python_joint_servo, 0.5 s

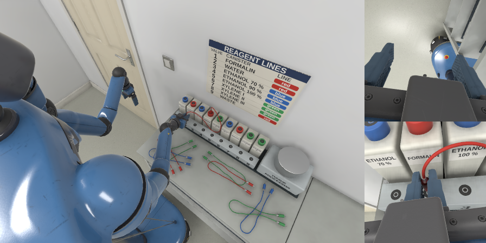R joints -37 19 61 -55 -35 65, 646 76 103, 88 7 -47, 8 -100 0, 12. L joints 27 20 91 0 -111 -27, 500 428 162, 0 0 -100, 0 -100 0, 94. Torso joints 786. Base. Camera 109 -391 1065, 41 39 -82, 62 -78 -6
right.servo_j([-0.642, 0.336, 1.060, -0.956, -0.614, 1.142])
right.gripper.move(0.012)
left.servo_j([0.467, 0.357, 1.589, 0.000, -1.946, -0.467])
left.gripper.move(0.094)
torso.move(0.786)
base.move(0.000, 0.000, 0.000)

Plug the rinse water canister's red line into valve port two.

right.servo_j([-0.641, 0.360, 0.970, -1.038, -0.578, 1.239])
right.gripper.move(0.000)
